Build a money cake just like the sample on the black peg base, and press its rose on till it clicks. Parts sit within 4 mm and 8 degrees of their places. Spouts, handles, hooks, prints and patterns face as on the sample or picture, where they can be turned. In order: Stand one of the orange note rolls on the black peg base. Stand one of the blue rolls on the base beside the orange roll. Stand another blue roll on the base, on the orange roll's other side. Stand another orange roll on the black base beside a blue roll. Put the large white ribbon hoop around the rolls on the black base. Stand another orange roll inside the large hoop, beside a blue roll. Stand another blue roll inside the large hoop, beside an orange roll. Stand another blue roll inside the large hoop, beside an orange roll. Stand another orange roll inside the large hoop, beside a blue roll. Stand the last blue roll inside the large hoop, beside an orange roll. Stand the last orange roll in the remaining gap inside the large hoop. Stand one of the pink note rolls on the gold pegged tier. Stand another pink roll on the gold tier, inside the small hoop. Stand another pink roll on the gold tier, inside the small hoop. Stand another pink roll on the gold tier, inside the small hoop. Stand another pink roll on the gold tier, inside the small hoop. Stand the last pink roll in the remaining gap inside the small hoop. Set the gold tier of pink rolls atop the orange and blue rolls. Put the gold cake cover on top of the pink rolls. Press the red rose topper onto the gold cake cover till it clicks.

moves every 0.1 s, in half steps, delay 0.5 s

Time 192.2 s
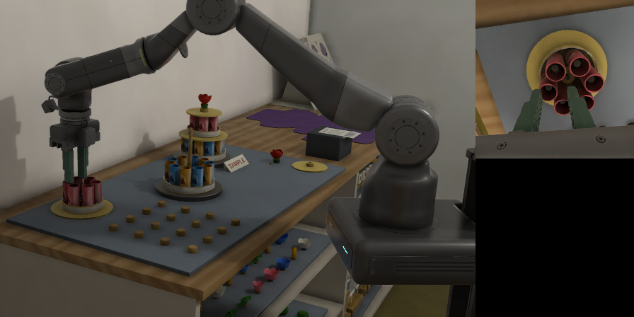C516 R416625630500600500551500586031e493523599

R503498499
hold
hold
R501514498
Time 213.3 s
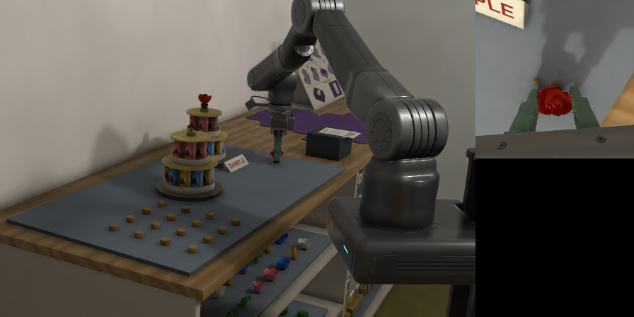C516 R534642747500600500505500600036e548530672

R435448418500462500500
R433450417500458500500
R435450418500456500500
R435448418497454501500
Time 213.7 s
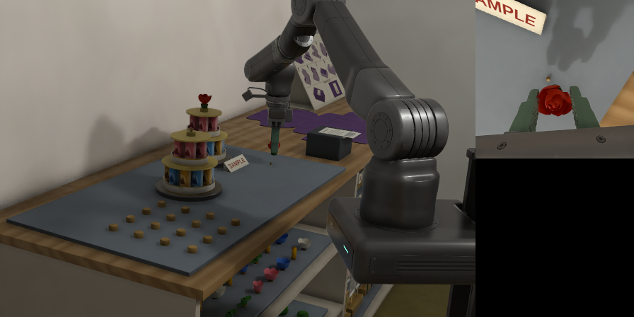C516 R530633742500600500500500600036e547524668

R435448416497454501500
R435450416500456500500
R435450418500456500500
R435448418500454500500
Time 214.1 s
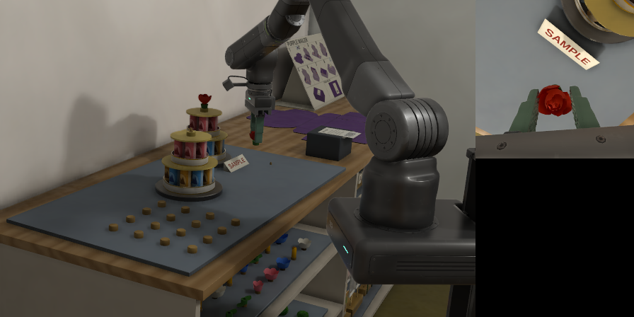C516 R514621723500600501468499595036e540507652

R435448418500454500500
R435448416498456499500
R435452418497456501500
R436456421499460502500
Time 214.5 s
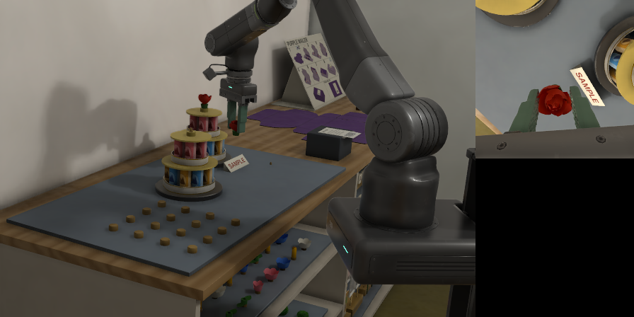C516 R500610705500600500438500578036e536498638

R442468427500466500500
R460492447500476500500
R478516468499484502500
R492516486
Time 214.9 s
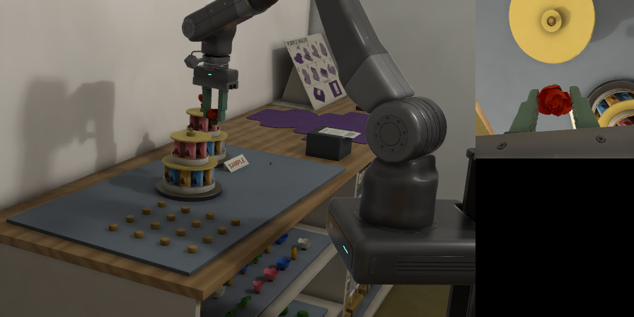C516 R487600689501600500417500556036e534493628

hold
hold
hold
hold
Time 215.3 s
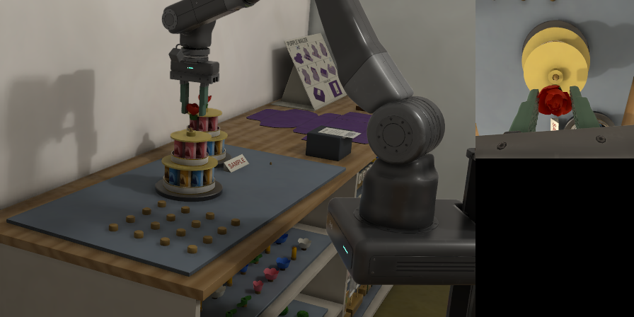C516 R477596676500600500407500536036e532490618

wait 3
R503508499
R504518500
R504520500
R503516499500500500490
R501514498
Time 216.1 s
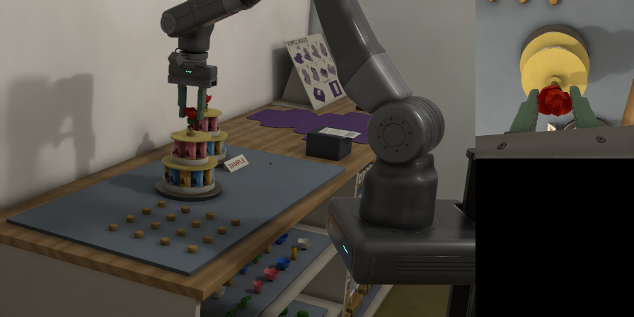C516 R476598675500600500406500535036e531490618

R503514499
R503512499
R503514499
R503516499
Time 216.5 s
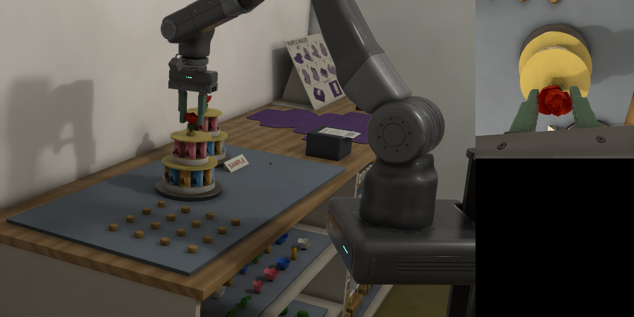C516 R476602675500600500406500535036e530492619

hold
hold
R503508499500500500504
R503502499
